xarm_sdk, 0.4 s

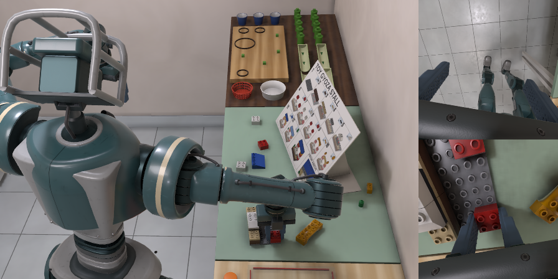R 319 -371 23, -1 -1 -100, 40 -92 1, 30. L 428 213 353, 0 0 -100, 0 -100 0, 110. Base. Camera -623 -616 1257, 69 32 -65, 38 -92 -6
right.set_servo_cartesian([319.1, -370.8, 23.4, 179.5, 0.8, 23.7])
right.set_gripper_position(236)
left.set_servo_cartesian([428.2, 213.2, 352.9, 179.9, 0.1, 0.0])
left.set_gripper_position(850)
base.move(0.0, 0.0, 0.0)

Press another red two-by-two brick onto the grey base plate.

right.set_servo_cartesian([319.8, -371.2, 24.9, 179.5, 1.0, 23.7])
right.set_gripper_position(321)
left.set_servo_cartesian([428.6, 213.3, 353.2, 179.9, 0.0, 0.0])
base.move(-0.1, 0.0, 0.0)
